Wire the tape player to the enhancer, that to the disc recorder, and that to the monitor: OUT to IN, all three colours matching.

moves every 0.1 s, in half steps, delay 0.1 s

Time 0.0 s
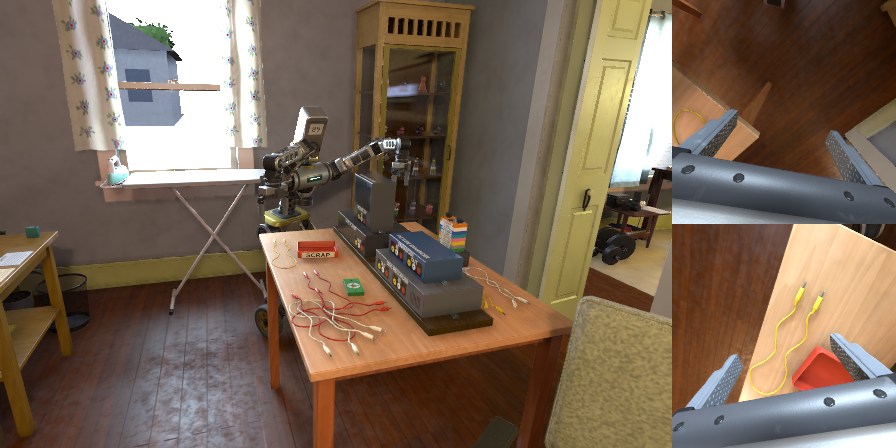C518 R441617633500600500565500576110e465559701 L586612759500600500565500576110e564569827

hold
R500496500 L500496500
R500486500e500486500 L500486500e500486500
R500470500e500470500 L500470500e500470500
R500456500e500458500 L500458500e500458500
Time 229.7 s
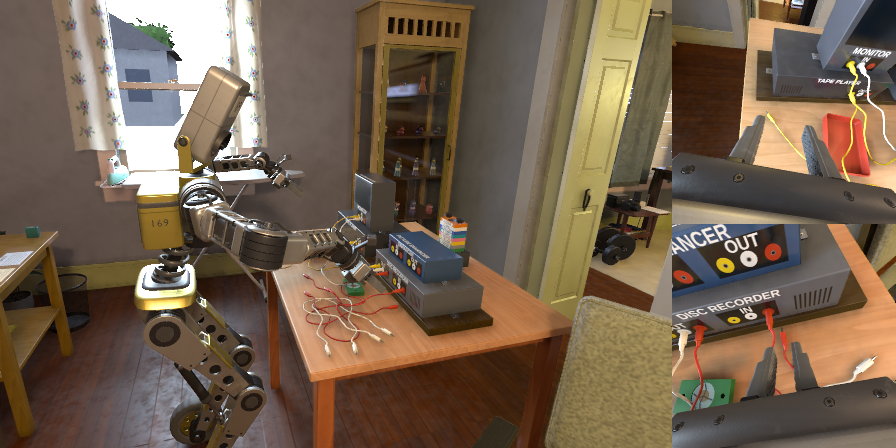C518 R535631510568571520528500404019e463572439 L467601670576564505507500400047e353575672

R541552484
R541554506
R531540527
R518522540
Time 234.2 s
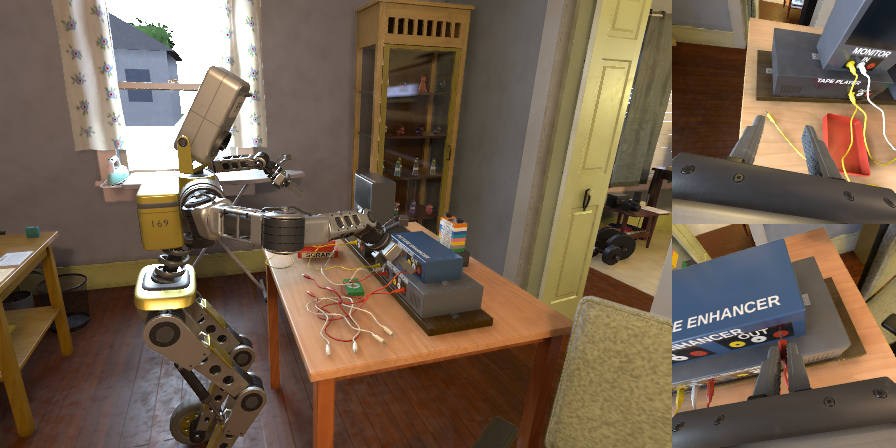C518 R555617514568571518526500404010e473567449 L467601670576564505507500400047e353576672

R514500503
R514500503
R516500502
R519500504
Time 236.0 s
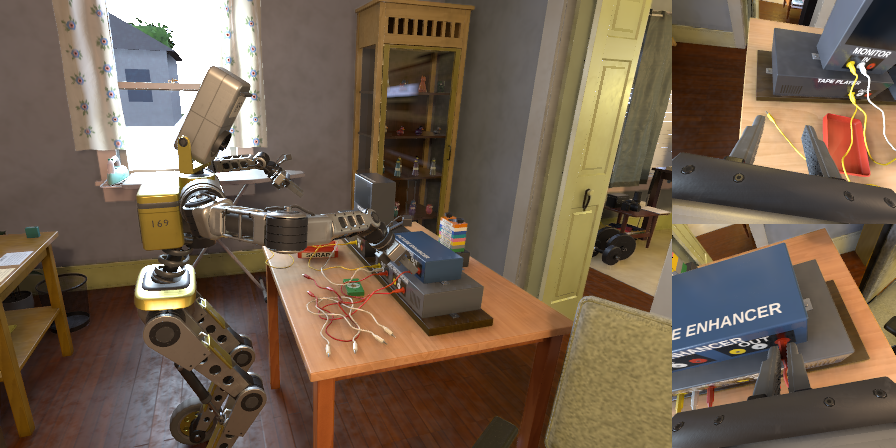C518 R558617515568571519527500404015e474567450 L467601670576564505507500400047e353576672

R500502498
hold
hold
R488490497
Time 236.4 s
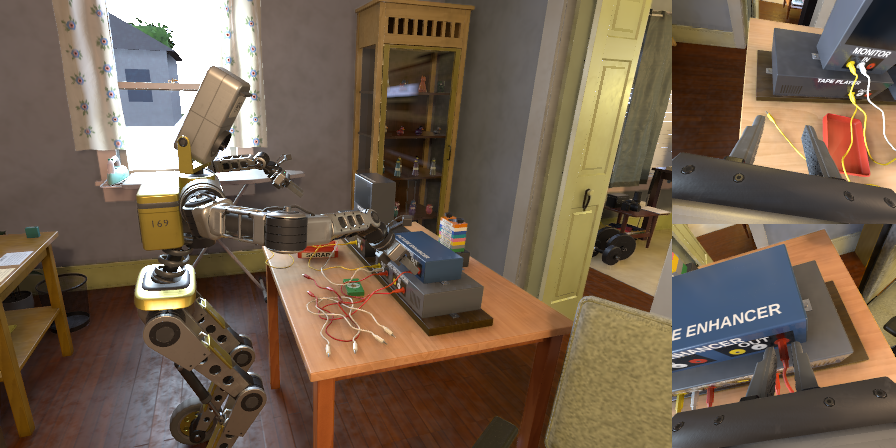C518 R558617514568571519527500404020e474567450 L467601670576564505507500400047e353576672

R475476492500502500503
R464466479500514500500
R457466468500528500507e478486478
R462478460500542500500
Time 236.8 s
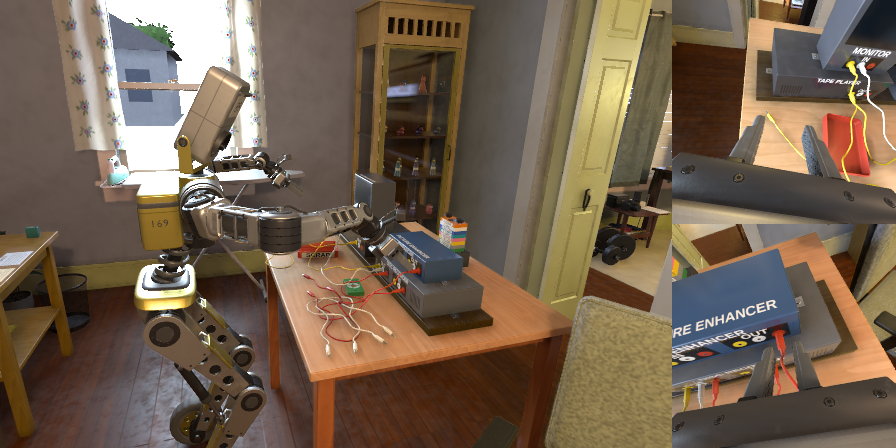C518 R552612511569571514520500402030e471566447 L467601670576564505507500400047e353576672

R469492455500554500507
R475504452500560500500
R477510452500560500506
R477518452500560500500
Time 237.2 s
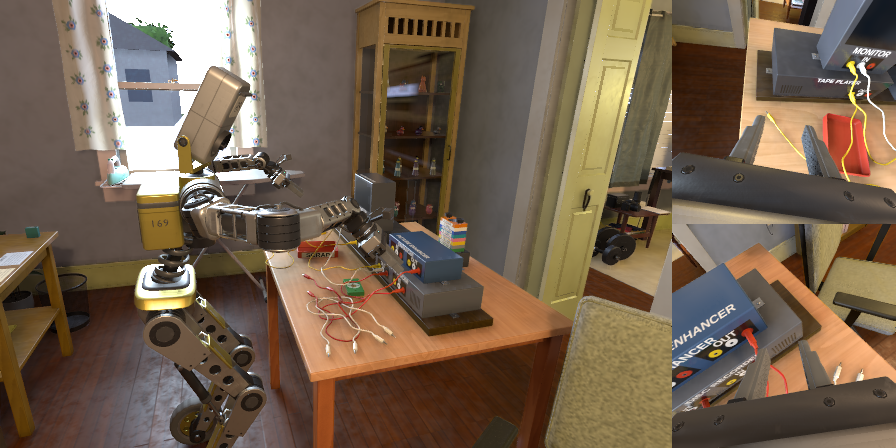C518 R545611500569571483476501403043e471565447 L467601670576564505507500400047e353575672

R475528454500560500500e523500526
R473548452500560500500e523504526
R473564454500560500500
R474578460500554502500
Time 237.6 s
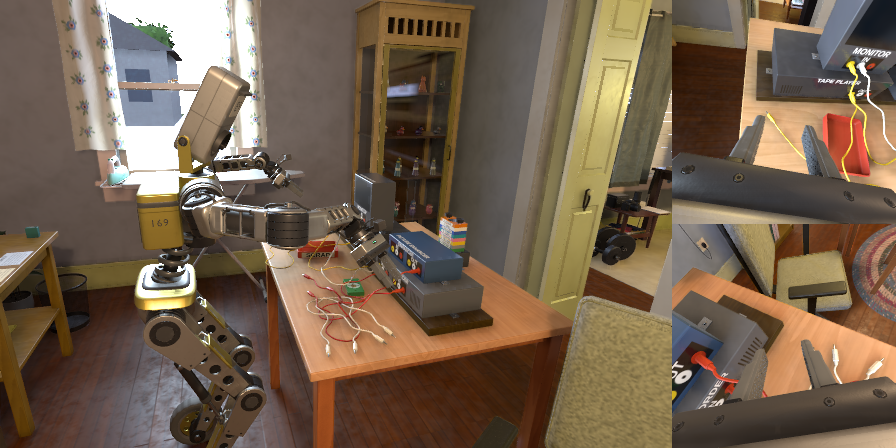C518 R539620490555571456436501423043e476566452 L466601670576564505507500400047e353575672

R479580466500546502503
R483564474500534500500
R488542485500522500500
R493520493500512500500
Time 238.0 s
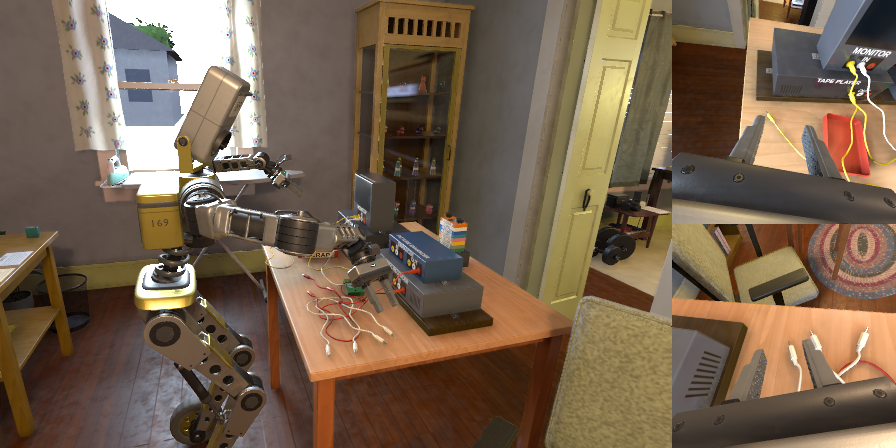C518 R536633485542571443419501441046e479571456 L467601670576564505507500400047e353575672

hold
hold
hold
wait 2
R504508496507492505474
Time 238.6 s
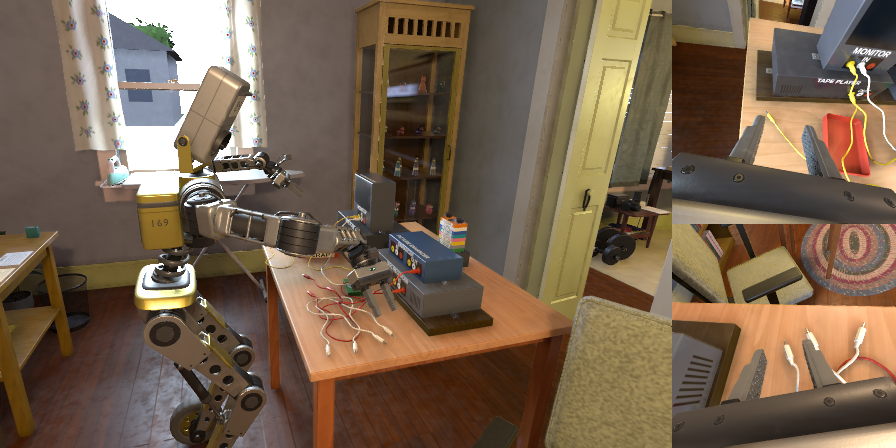C518 R535635484540571442417501444046e480572457 L467601670576564505507500400047e353575672

R505518491513486511500
R507526487518482516500
R509534487520480518500
R507534491515484513500
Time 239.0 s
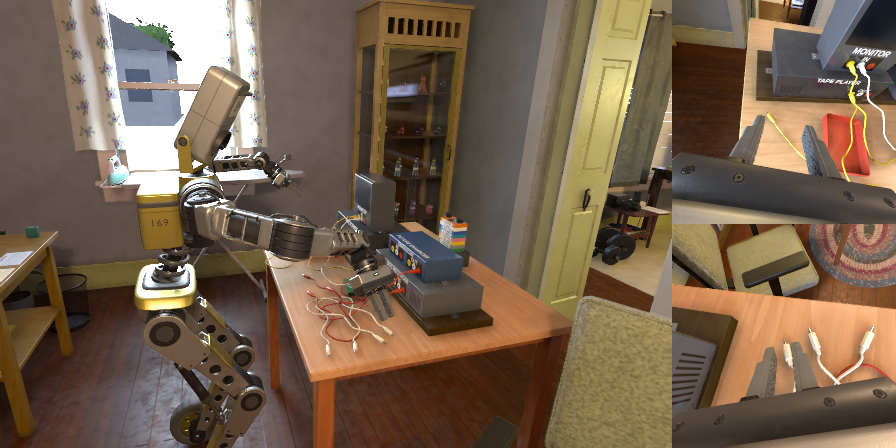C518 R537639483539580453424499436020e477572453 L467601670576564505507500400047e353575672

R502532496
R500528500502498502500
R500524500
R500514500
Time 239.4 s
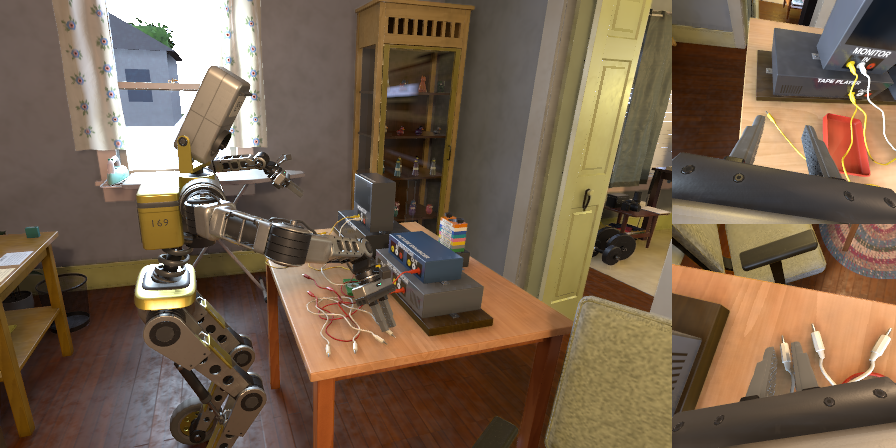C518 R537646482537584460427500431020e475574450 L467601670576564505507500400047e353575672

hold
hold
R500500500500500500480
hold
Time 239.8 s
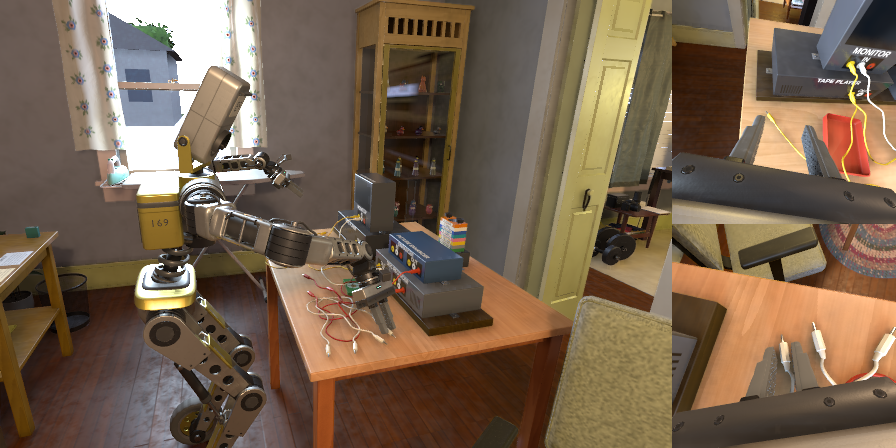C518 R537647482537583460427500432020e475575451 L467601670576564505507500400047e353575672

hold
hold
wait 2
R500482500500500500506e500488496
R500460502500498498500e496480496
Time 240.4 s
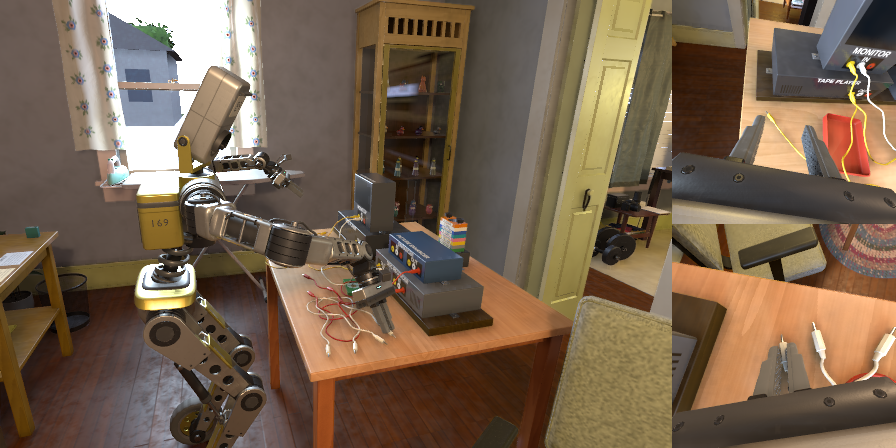C518 R537647482537584460427500432009e475575451 L467601670576564505507500400047e353575672

R497436506500494498500
R491420513498488498500
R486408525496476496500
R484406538495466494500
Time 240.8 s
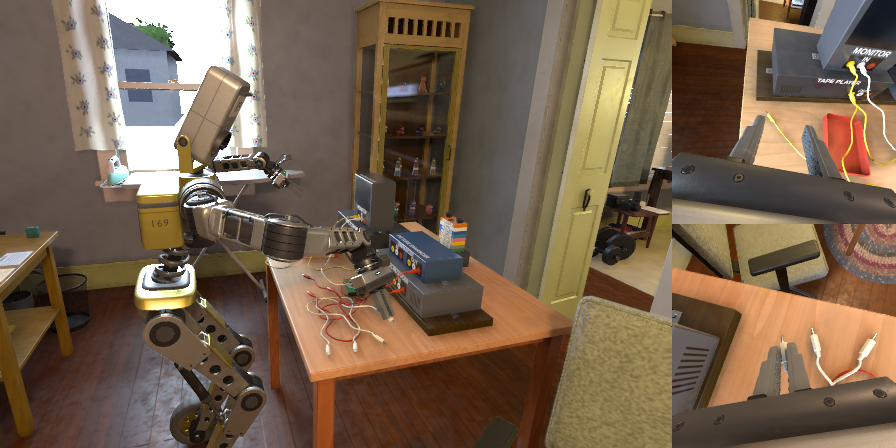C518 R536634483540583461430500428010e473570448 L467601670576564505507500400047e353575672

R483414552493456493500
R484430564493448491500
R489456571495442488500
R493478575497440488500e491492493
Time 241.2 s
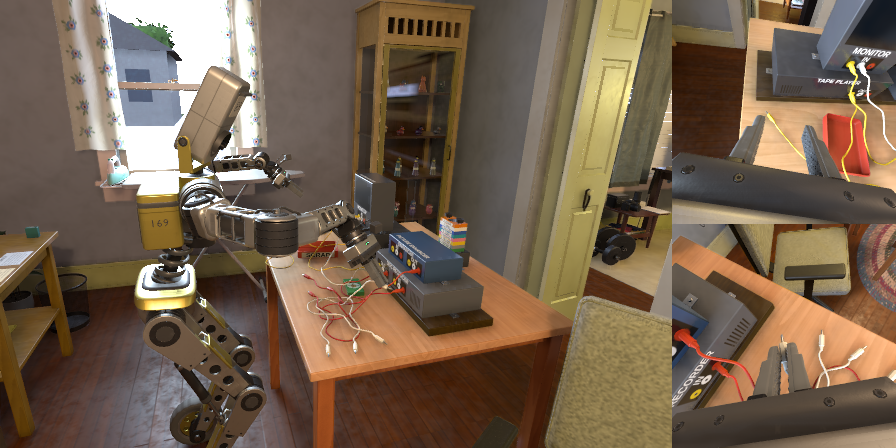C518 R532615496558578475461500408010e469566444 L467601670576564505507500400047e353575672

R498498579497440488500
R502508584499440488500
R510528583501442488500
R516542581503446488500
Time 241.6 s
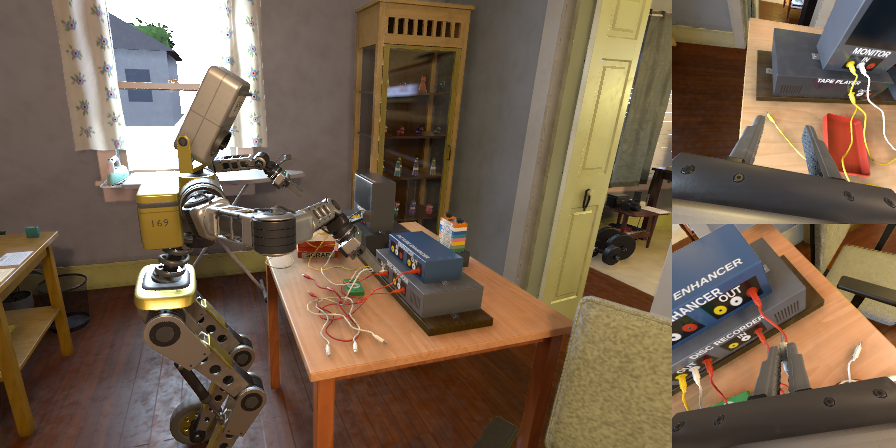C518 R532615510569573499499499400010e469566444 L467601670576564505507500400047e353575672

R522560560503460492500
R524570538502476496500
R526572520502490498500e523520526
R527562511e522516524
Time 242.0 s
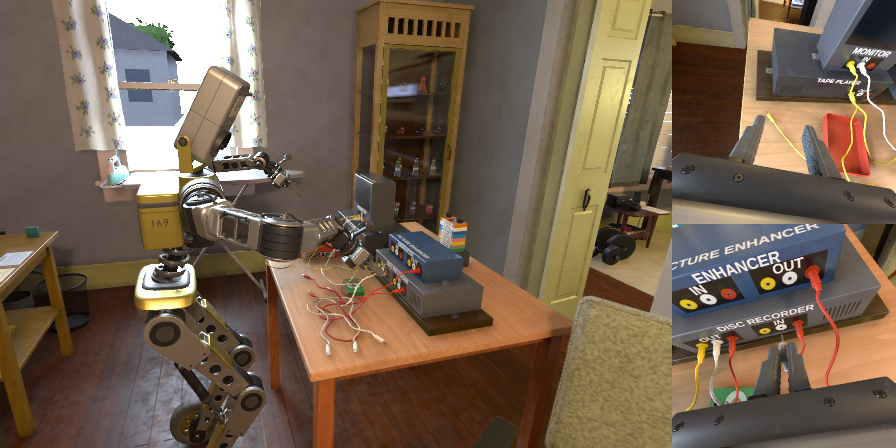C518 R536626524570568521529499404010e472571447 L467601670576564505507500400047e353575672

R527542507e518512522
R525526506
R514512503
hold
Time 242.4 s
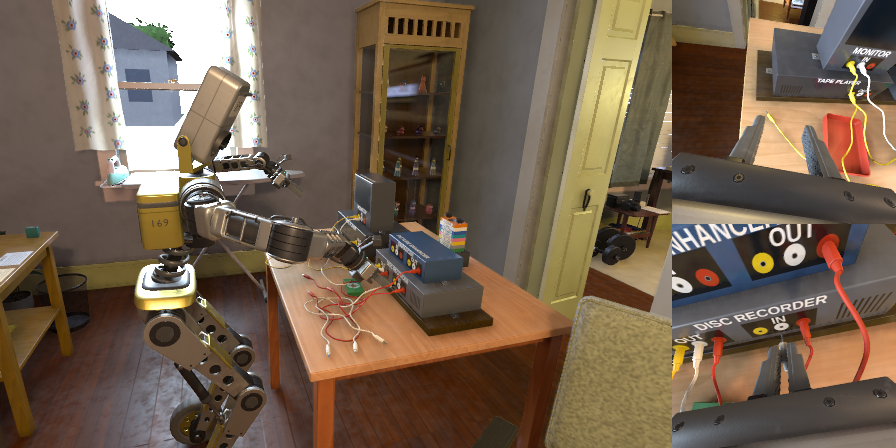C518 R542636526570568522530500405010e476573452 L467601670576564505507500400047e353575672

hold
R500500500
R502500500500500500490
R506500501
R508498501
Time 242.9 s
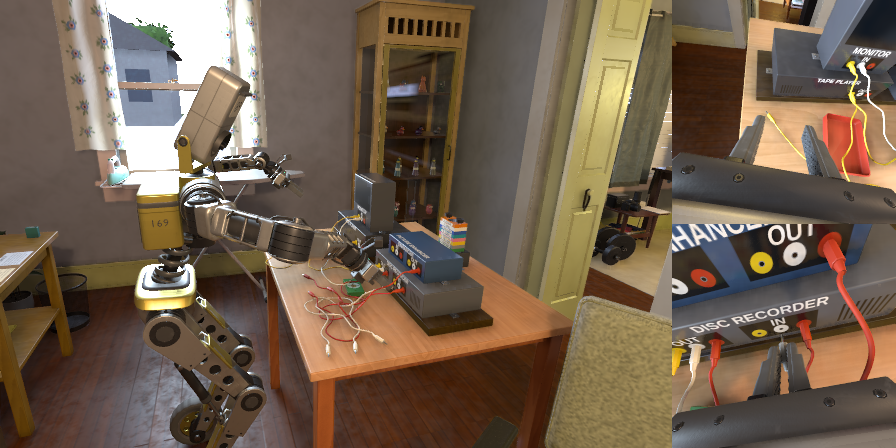C518 R542636526570568522530500404010e476574452 L467601670576564505507500400047e353575672

R510500503
R512500503
R510500503
R510500503
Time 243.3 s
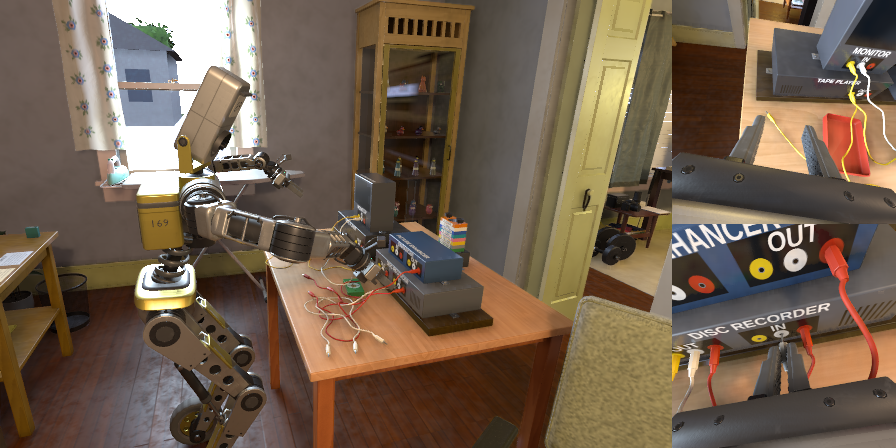C518 R545636526570568522530500404009e477574453 L467601670576564505507500400047e353575672

R512500503
R512500503
R515500505
R517500504
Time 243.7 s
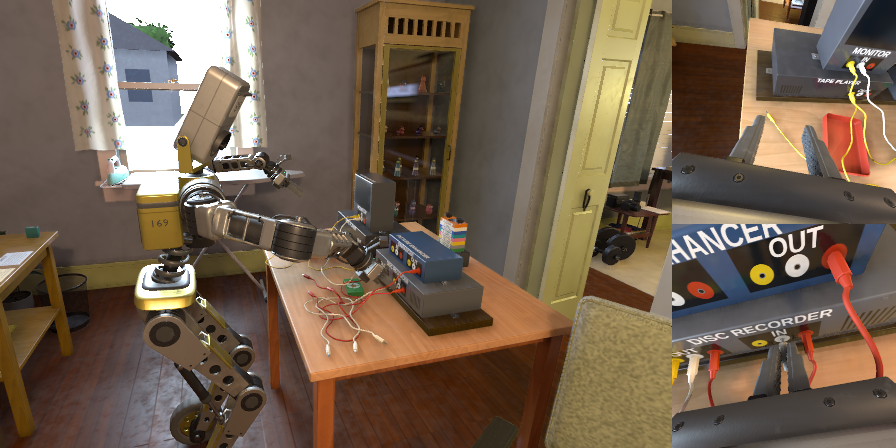C518 R546636527570568522530500404009e478573455 L466601670577564505507500400047e353575672

R519500504
R521500506
R519500504
hold
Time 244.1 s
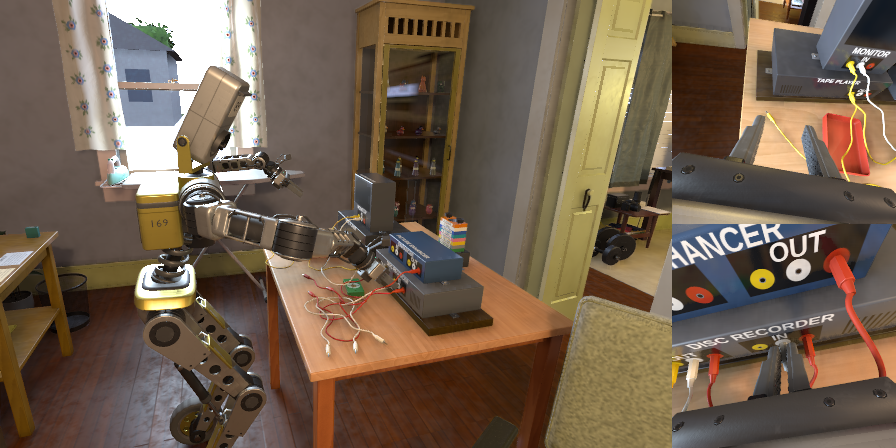C518 R547636527570569521529500404009e479573455 L466601669577564505507500400047e353575672

R512500503
R508500501
R504500500
R500500500
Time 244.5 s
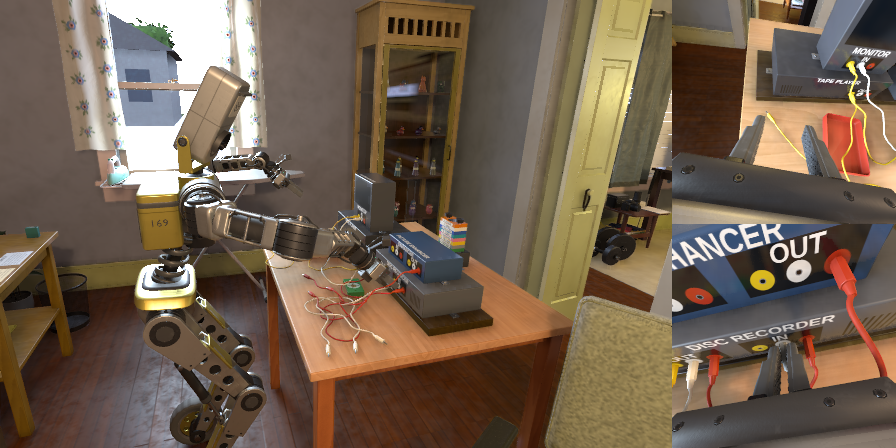C518 R547636527570568522530500404009e479574455 L466601670576564505507500400047e353575672

hold
R500500500
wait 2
R500500500500500500510
hold
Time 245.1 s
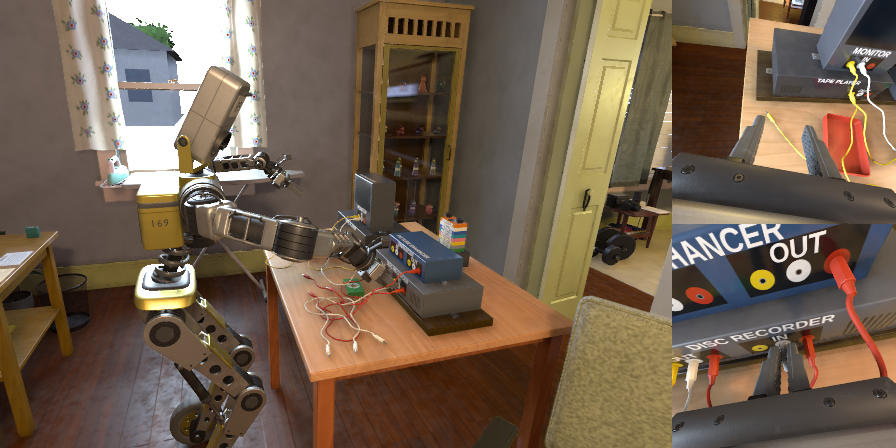C518 R547636527570568522530500404015e478574455 L467601670576564505507500400047e353575672

hold
hold
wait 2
R488490497
R473478493500498500503
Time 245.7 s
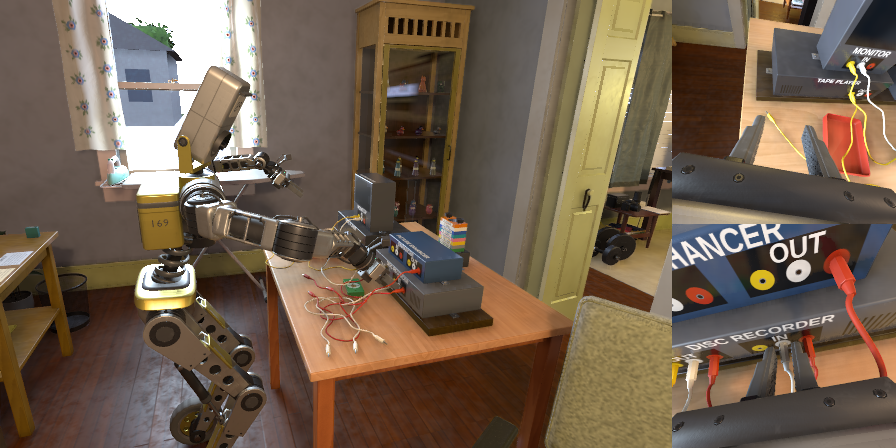C518 R547636527570568522530500404019e478574455 L467601670576564505507500400047e353575672

R457466494500488500500e475482468
R448466499500476500505e466480459 Le500504498
R442476508500462502500
R443490516498448502505
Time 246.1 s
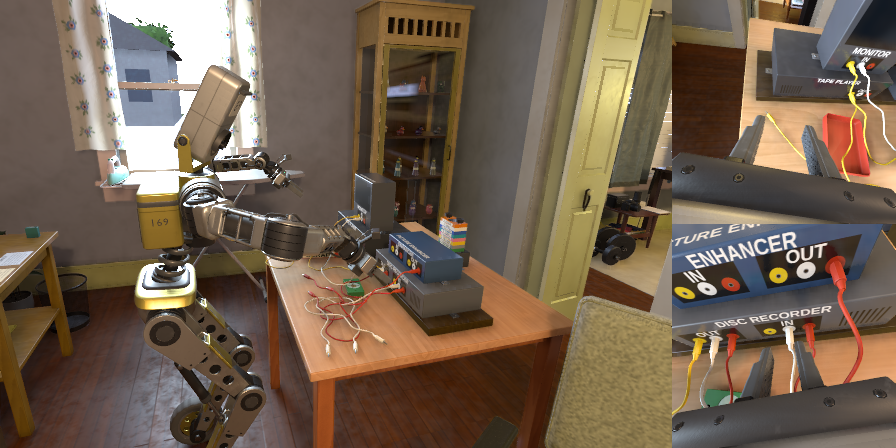C518 R538630527567568530541500409027e473571449 L466601670576564505507500400047e353575672

R448496521498442502500
R450504523498442502505
R454504521500444500500
R456502518500446500504
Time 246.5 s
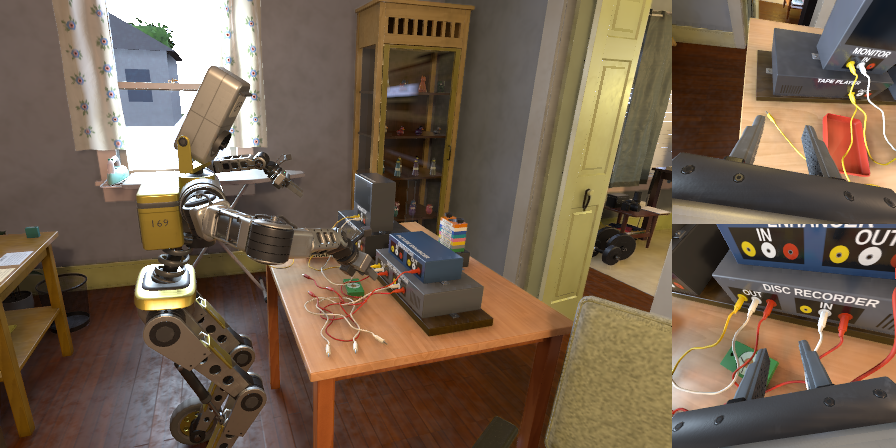C518 R526629531548569553574500433037e467570442 L467601670576564505507500400047e353576672

R455504516498448500500
R455506516498448500500
R453508517500446500500
R449510517500444502500
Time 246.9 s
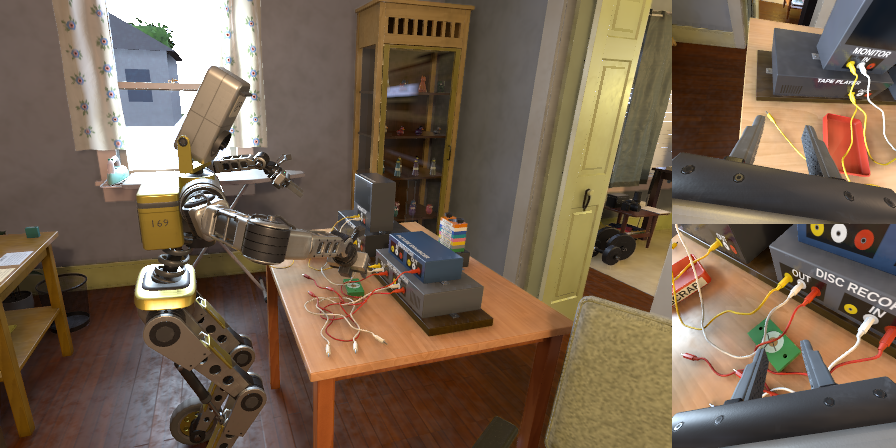C518 R516630535522570568595500470041e465570440 L467601670576564505507500400047e353576672

R445514517498442500504
R445516515498440500500
R447518513500440500500
R451520513500444500500
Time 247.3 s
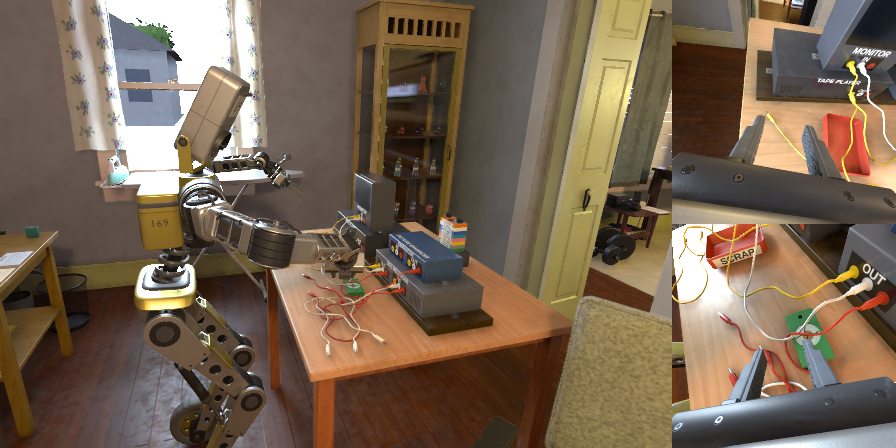C518 R506633537495570571600500507045e467572442 L467601670576564505507500400047e353576672

R459520510500454500500
R471514507500468500500
R482510502498480500500
R492504501
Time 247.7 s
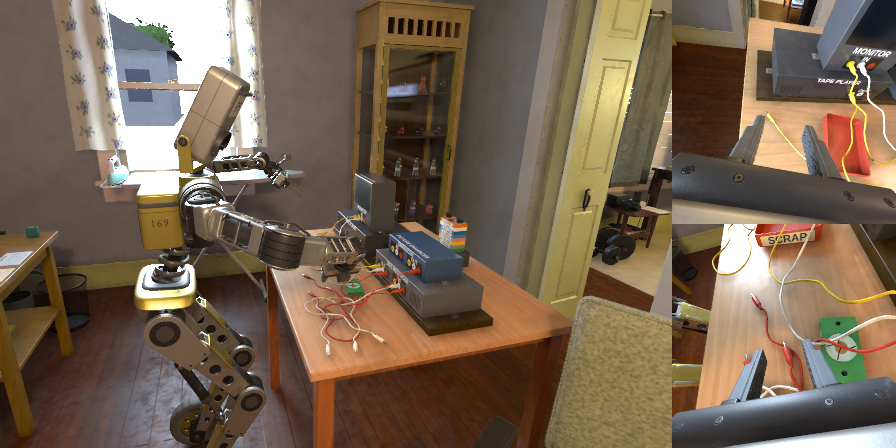C518 R498637539473571566593500537045e473575448 L467601670576564505507500400047e353576672

R498502500500498498500
hold
R500500500500500500500
R500504502496498500472
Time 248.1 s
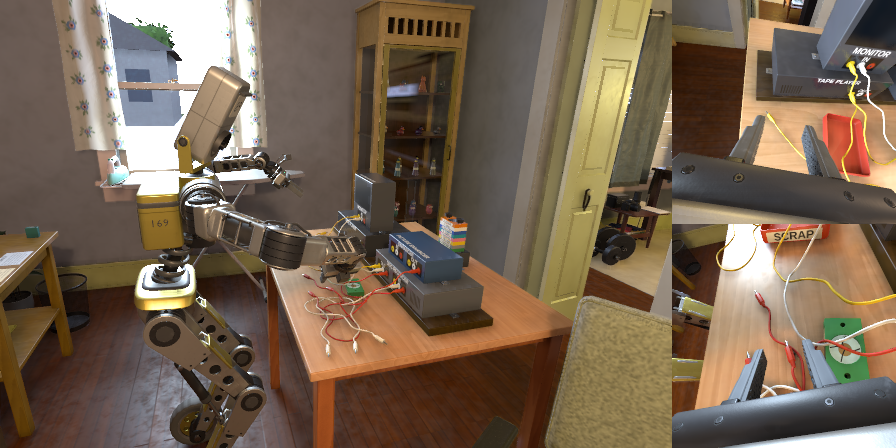C518 R497637539473571565592500538045e473575448 L467601670576564505507500400047e353576672

R500514504490492497500
R501526506485488493500
R501536506485486491500
R501538506487488493500
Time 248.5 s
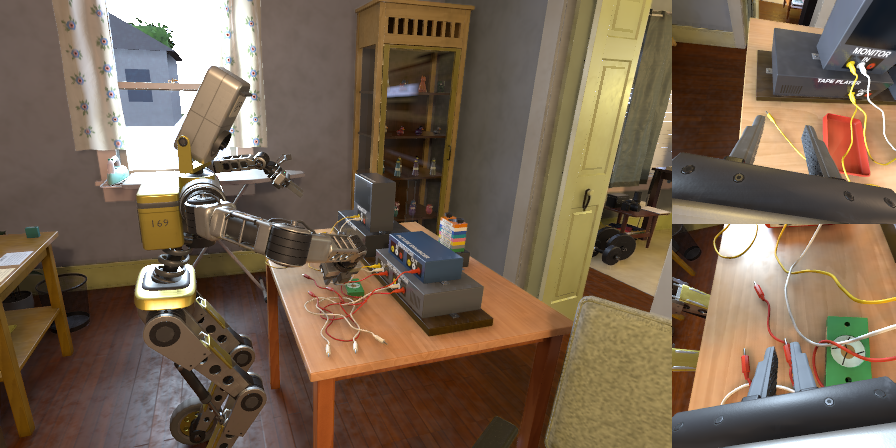C518 R498641540472576558590500544017e475575451 L467601670576564505507500400047e353576672

R500532502492494497500
R500522500
R500510500500500498500
hold
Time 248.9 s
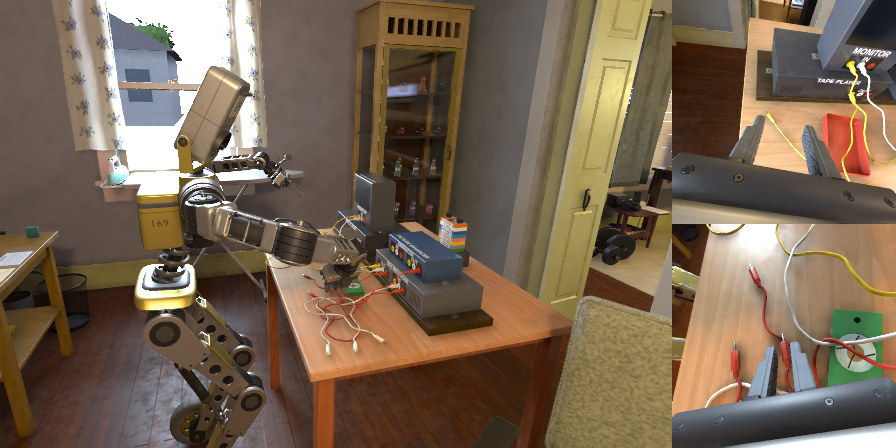C518 R498647541471580553588500548017e478576455 L467601670576564505507500400047e353576672

hold
R500500500500500500483
hold
hold
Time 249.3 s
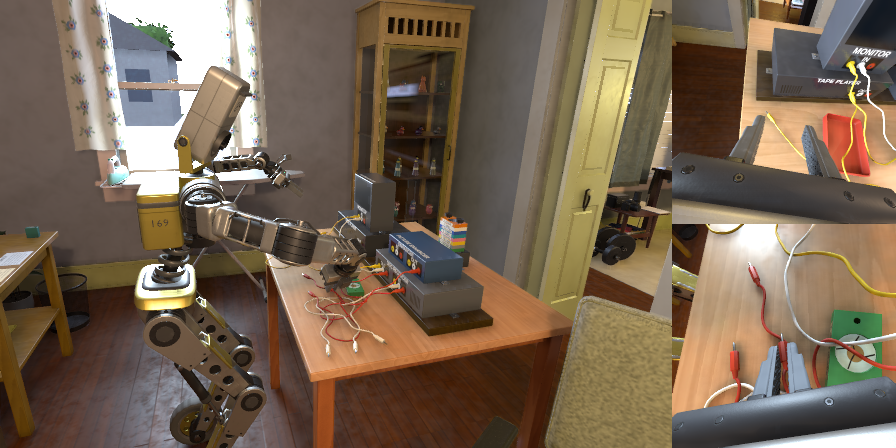C518 R498647541472580553588500548010e478576455 L467601670576564505507500400047e353576672

hold
hold
hold
R500482500500500500506e500486498
R502462500500504502500
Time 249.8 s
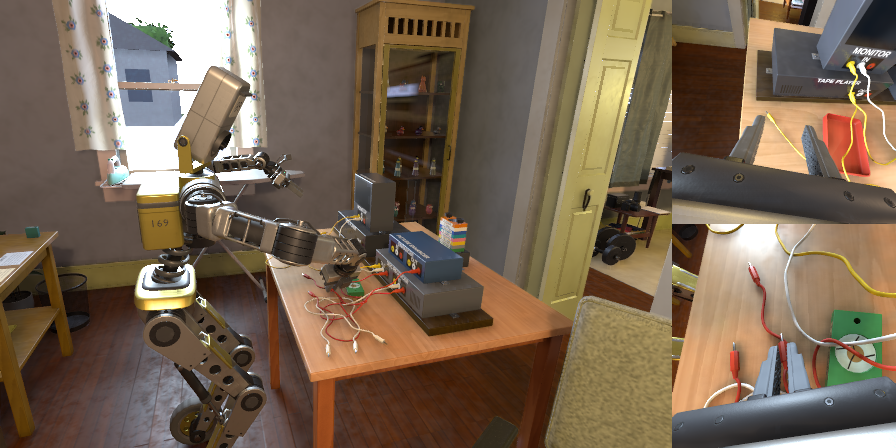C518 R497647541471580553588500548010e478576455 L467601670576564505507500400047e353576672

R510442501500520502500
R518434500502536502500
R526440499504550500500
R532454499504558502500
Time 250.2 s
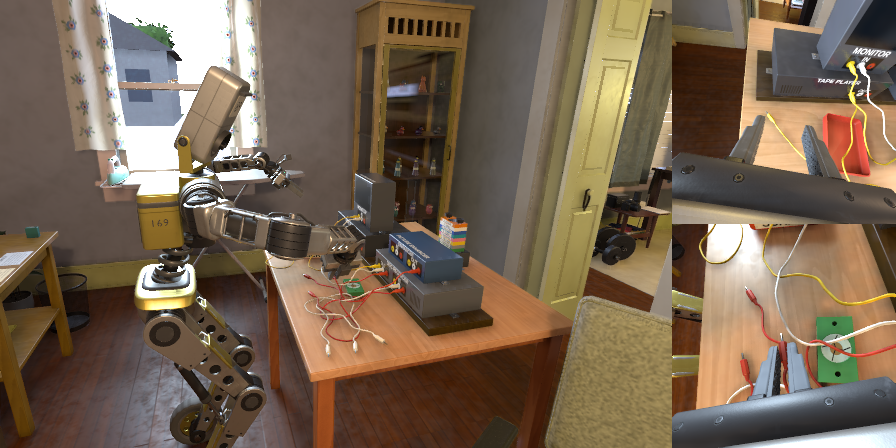C518 R500634541481579558595500531010e475571451 L467601670576564505507500400047e353576672

R538464500506562501500
R542470500506562499500e480478482
R544474498504562500500
R546474497504562500500
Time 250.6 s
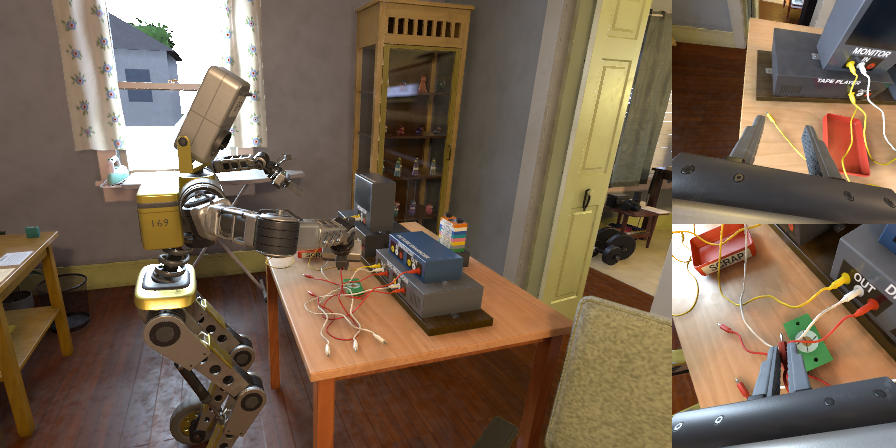C518 R508627541509577563599500486010e470567445 L467601670576564505507500400047e353576672

R550476497504562500500
R550476497504562498500
R550478497504562498500
R552478495504564498500
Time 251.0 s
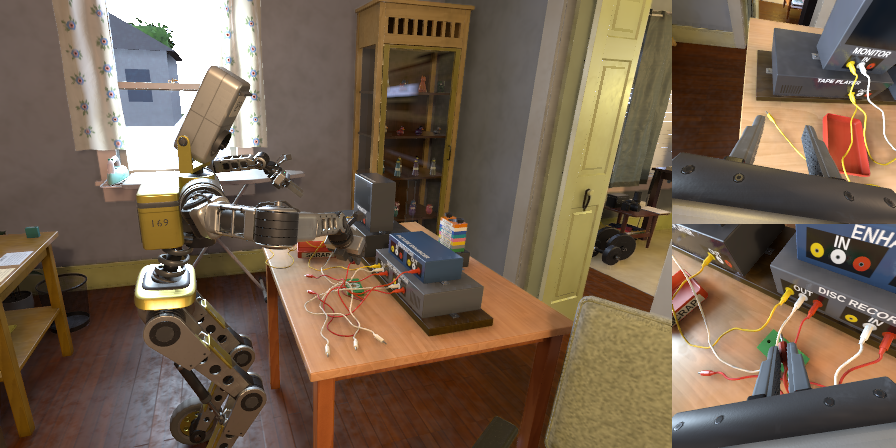C518 R519622540537575555583500445010e470563445 L467601670576564505507500400047e353576672

R552478495504564496500
R554480493504562496500e530488539
R558482494504562496500e535486549
R560486498504556496500e538490559
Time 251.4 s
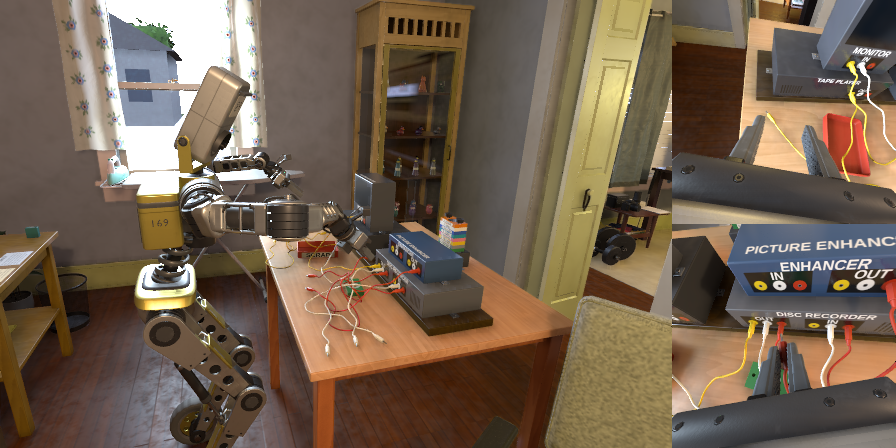C518 R530617539560572535551500414010e475561452 L466601670576564505507500400047e353576672

R559496504502536498500e531494551
R555506511500516498500e524498542
R545508512500504500500
R531506509
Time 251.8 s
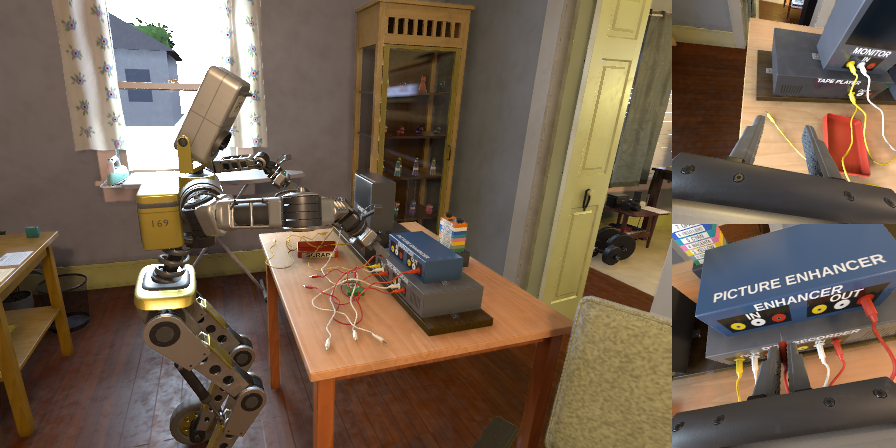C518 R543617541567571521530500405010e482560464 L467601670576564505507500400047e353576672

R517502504
hold
hold
hold
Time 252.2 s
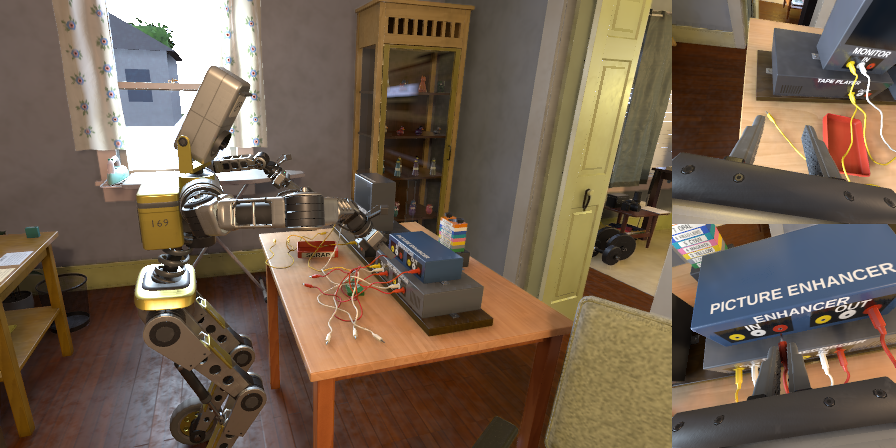C518 R545618541567571521530500405010e483560465 L467601670576564505507500400047e353576672

hold
R502500500500500498490
R506500501500502498500
R508500503
R510500503
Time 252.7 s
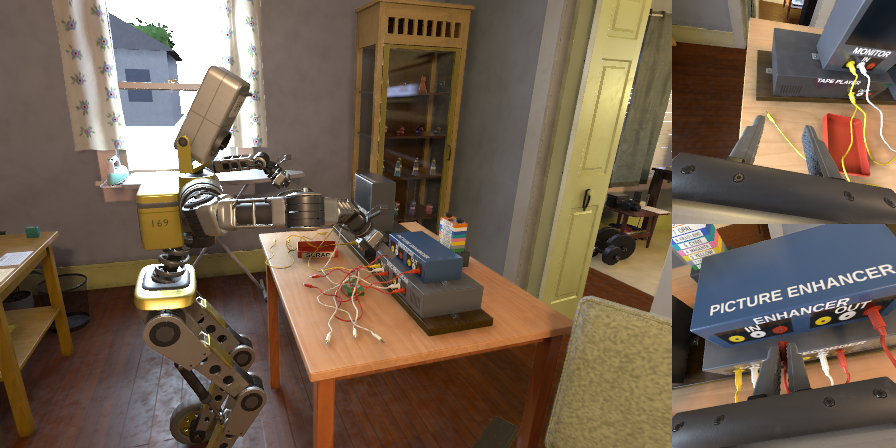C518 R546618541568571521529500404010e483560465 L467601670576564505507500400047e353576672

R510500503
R510500503
R511500505
R515498505502502498500
